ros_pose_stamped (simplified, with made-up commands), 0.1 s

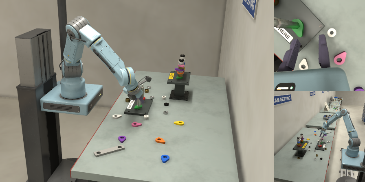R 517 -210 96, 33 47 -82, 83 -56 0, 41. Base. Camera 790 -1773 783, -17 91 -37, 98 20 2
pose: {position: {x: 0.5173, y: -0.2102, z: 0.0964}, orientation: {x: -0.843, y: -0.446, z: -0.266, w: 0.139}}
gripper: {position: 0.0412}
base: {forward: 0.0000, left: 0.0000, turn_left: 0.000}

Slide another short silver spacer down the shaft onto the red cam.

pose: {position: {x: 0.5649, y: -0.2264, z: 0.1004}, orientation: {x: -0.869, y: -0.394, z: -0.274, w: 0.122}}
base: {forward: -0.0001, left: 0.0000, turn_left: 0.000}
